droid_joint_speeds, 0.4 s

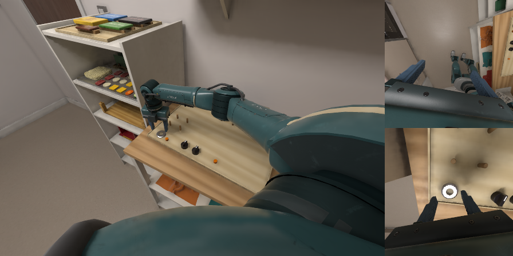R joints 69 21 -75 52 -110 83 75, 596 -197 55, 0 0 -100, -72 -70 0, 57. L joints -4 133 35 104 139 -101 34, 328 296 493, 0 0 -100, 0 -100 0, 110. Torso joints 495. Base. Head -34 46. Camera 96 -45 564, 58 -39 -72, -56 -83 0

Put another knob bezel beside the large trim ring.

[0.00, 0.01, 0.00, 0.02, 0.00, 0.00, 0.00, 0.48, 0.00, 0.00, 0.00, 0.00, 0.00, 0.00, 0.00, 0.00, 0.000, 0.000, 0.000, 0.000, 0.00, 0.00]
